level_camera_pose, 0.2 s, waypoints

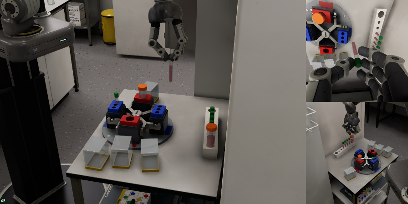R 46 498 1196, 11 96 -28, 98 -15 -14, 10, tips 0 -16 175, 30 11 176, 0 18 179, -30 11 176. Base. Camera 1637, -1 50 87, 100 2 0
R511625549511596472598485486010t500500500i500500500m500500500r500500500 B500500500

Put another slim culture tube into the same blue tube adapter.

R496626550507596471594485471000t500507497i500501501m500491497r500501501 B501500500
